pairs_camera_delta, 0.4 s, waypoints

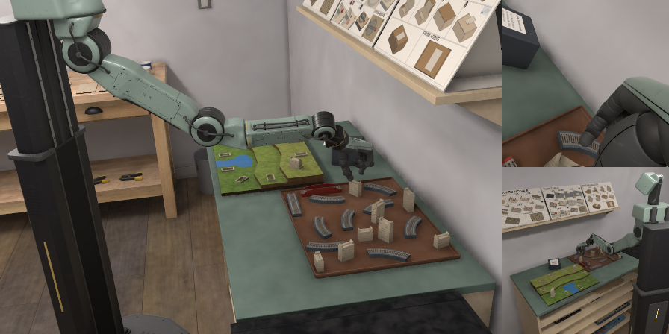R 345 20 1802, 18 86 48, 81 -40 42, 15, tips 20 32 149, 21 80 150, 8 52 89, -14 48 80. Base. Camera 876, -6 -91 -42

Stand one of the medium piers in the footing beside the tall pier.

position x=+2 y=+33 z=+16 rotation rx=+0.0 ry=-0.5 rz=-0.1 grip=-1 thumb thumb_x=+0 thumb_y=+0 thumb_z=+0 index index_x=+0 index_y=-1 index_z=+0 middle middle_x=+0 middle_y=+0 middle_z=-1 ring ring_x=+0 ring_y=+0 ring_z=+0
